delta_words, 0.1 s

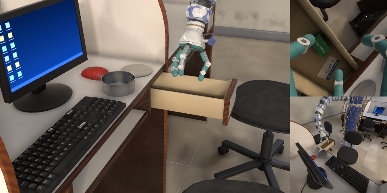R 134 547 1227, -21 86 -47, -97 -25 -2, 89, tips 0 -53 147, 45 26 146, -45 26 146. Camera 1333, 0 46 89, 100 1 0

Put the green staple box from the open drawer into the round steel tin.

R left 5 down 41 near 15 tipaway 0 open 1i500500500m500500500
